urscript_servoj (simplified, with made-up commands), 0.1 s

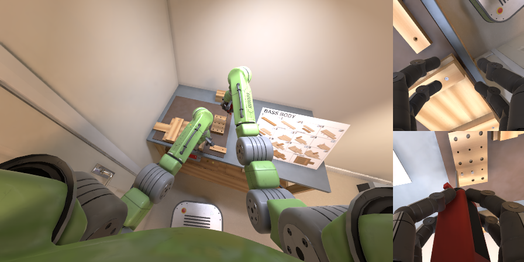R joints -8 20 57 34 36 -121 -21, 666 -139 216, 23 -6 -97, 35 94 3, 10, tips 20 -10 143, 18 16 145, -18 25 146, -18 -21 145. L joints -26 -19 85 32 42 -121 22, 461 16 103, -1 0 -100, -70 71 0, 47, tips 18 31 147, 18 -31 147, -18 -31 147, -18 31 147. Torso joints 809. Base. Camera 105 7 793, 55 5 -84, 10 -100 0
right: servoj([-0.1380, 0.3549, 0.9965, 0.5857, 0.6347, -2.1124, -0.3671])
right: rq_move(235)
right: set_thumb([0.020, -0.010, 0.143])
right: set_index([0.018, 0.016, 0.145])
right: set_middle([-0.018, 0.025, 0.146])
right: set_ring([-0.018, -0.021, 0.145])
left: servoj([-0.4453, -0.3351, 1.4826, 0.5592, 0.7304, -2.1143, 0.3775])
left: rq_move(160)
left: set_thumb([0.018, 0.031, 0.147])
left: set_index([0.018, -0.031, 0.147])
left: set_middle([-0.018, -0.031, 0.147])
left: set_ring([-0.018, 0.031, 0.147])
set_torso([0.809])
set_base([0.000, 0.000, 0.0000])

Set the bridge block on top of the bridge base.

right: servoj([-0.0952, 0.3820, 0.9866, 0.5720, 0.6309, -2.1061, -0.3697])
right: rq_move(255)
right: set_thumb([0.019, 0.013, 0.129])
right: set_index([0.018, -0.024, 0.119])
right: set_middle([-0.016, -0.019, 0.123])
right: set_ring([-0.016, 0.022, 0.120])
left: servoj([-0.5278, -0.1806, 1.4074, 0.4292, 0.6765, -2.0257, 0.7151])
left: rq_move(161)
left: set_thumb([0.018, 0.032, 0.147])
left: set_index([0.018, -0.032, 0.147])
set_base([0.000, 0.000, -0.0002])
